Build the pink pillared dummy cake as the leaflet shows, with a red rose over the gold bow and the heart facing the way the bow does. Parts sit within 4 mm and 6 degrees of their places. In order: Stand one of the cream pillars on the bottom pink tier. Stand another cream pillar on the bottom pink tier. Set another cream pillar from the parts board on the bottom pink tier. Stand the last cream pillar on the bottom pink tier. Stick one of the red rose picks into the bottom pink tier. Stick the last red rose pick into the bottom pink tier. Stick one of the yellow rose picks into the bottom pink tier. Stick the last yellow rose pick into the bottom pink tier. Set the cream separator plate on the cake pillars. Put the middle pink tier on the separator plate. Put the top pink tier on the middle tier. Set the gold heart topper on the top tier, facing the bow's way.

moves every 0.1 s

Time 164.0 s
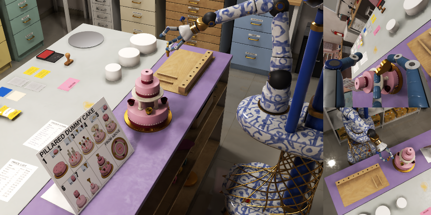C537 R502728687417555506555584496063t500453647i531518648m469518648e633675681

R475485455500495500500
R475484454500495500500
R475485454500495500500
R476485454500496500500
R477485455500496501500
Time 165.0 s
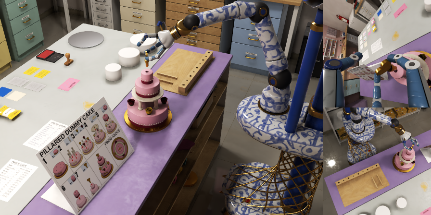C537 R477716642417555493555583505063t500453647i531518648m469518648e607677668

R497505493500499501500
hold
hold
hold
hold
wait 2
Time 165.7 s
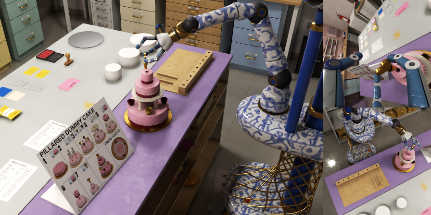C537 R476717640417555492554584505063t500453647i531518648m469518648e606677668

R503504497500500501500
R506508495
R505508496500499501500
R502506499
R500506501
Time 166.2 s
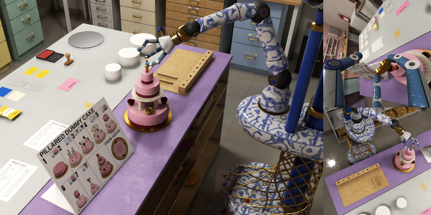C537 R478720639416553491553585506063t500453647i531518648m469518648e608676666

R500505500
R500503500
hold
hold
R501505500
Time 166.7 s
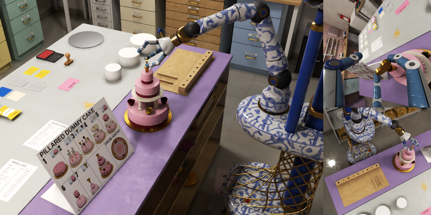C537 R478722639416553491553585506063t500453647i531518648m469518648e608676666

R501510500
R501512500
R501510501
R501506500
hold
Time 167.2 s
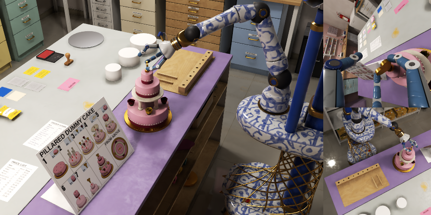C537 R478727639416553491553585505063t500453647i531518648m469518648e608675665

hold
hold
Ri507504500m493504500
Ri508504500m492504500
Ri508505500m492505500
Ri506503500m493504500
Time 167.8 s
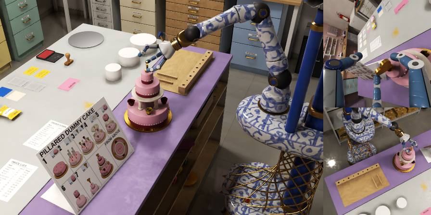C537 R478727639416553491553585505074t500453647i538522648m462522648e608675665

Ri502501499m498502499
Rm500500499
hold
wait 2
R508494501t500495500i505503500m494503500
R516485502t500490500i510506500m490506500
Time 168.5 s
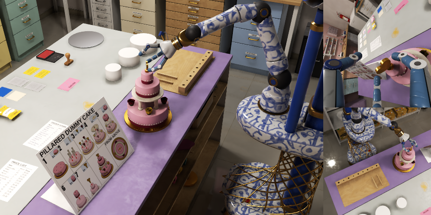C537 R481725639416553491553585505081t500451647i541524647m459524647e609675665

R523473503t500485500i514508500m486508500
R526465503i511506500m489507500
R527461503500500500500
R525461503
R518468502e518499508
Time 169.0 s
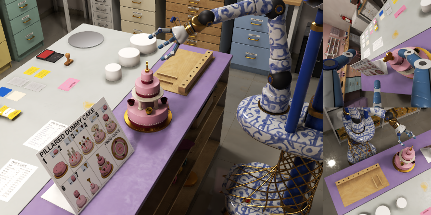C537 R494707640416553492553585506109t500438647i554531647m446532647e624670665

R512478502e511501509
R506489502
hold
hold
hold
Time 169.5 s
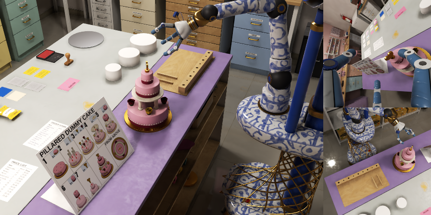C537 R496703641416554492553584506109t500437647i554531647m446532647e627671667

hold
hold
hold
hold
hold
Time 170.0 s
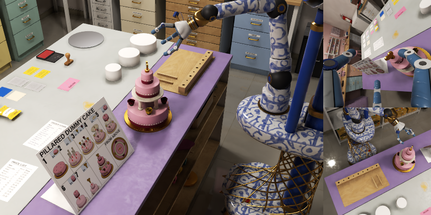C537 R496703641416554492553584506109t500437647i554531647m446532647e627671667

hold
hold
hold
hold
hold
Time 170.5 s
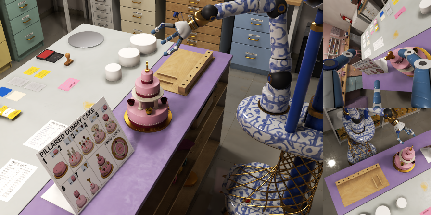C537 R496703641416554492553584506109t500437647i554531647m446532647e627671667

done
